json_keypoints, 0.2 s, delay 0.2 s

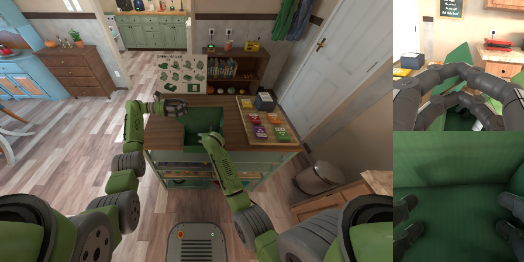R 599 -73 929, 68 -1 -74, -2 -100 0, 88, tips 18 -52 147, 18 52 146, -18 53 146, -18 -51 147. L 626 62 1144, 2 -100 0, -100 -2 6, 0, tips 20 3 145, 18 -6 146, -18 -4 144, -18 4 146. Base. Head 0 50. Camera 106 3 1577, 64 0 -77, 0 -100 0
{"right": {"points": [517.8, -71.7, 1017.2, 600.0, -18.9, 929.1, 598.3, -126.6, 928.9], "thumb": [18.4, -52.0, 146.7], "index": [18.4, 51.7, 146.5], "middle": [-18.4, 53.2, 146.3], "ring": [-18.4, -51.4, 146.6]}, "left": {"points": [623.0, 181.7, 1143.4, 615.9, 61.5, 1144.4, 635.9, 62.0, 1143.2], "thumb": [19.6, 3.0, 144.6], "index": [18.4, -5.6, 145.9], "middle": [-18.4, -4.4, 144.0], "ring": [-18.4, 4.1, 146.0]}, "base": [0.0, 0.0, 0.000], "head": [0.001, 0.874]}

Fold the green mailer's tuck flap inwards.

{"right": {"points": [517.5, -73.1, 1004.7, 598.3, -20.1, 915.5, 597.3, -127.8, 915.5], "thumb": [18.4, -51.9, 146.8], "middle": [-18.4, 41.1, 147.3], "ring": [-18.4, -43.4, 147.6]}, "left": {"points": [617.7, 179.5, 1124.4, 610.8, 59.4, 1120.0, 628.8, 59.7, 1128.6], "thumb": [18.5, -27.4, 122.3], "index": [18.4, 40.5, 106.8], "middle": [-18.4, 36.6, 111.0], "ring": [-18.4, -40.9, 107.0]}, "base": [0.0, -0.1, 0.000], "head": [0.003, 0.874]}
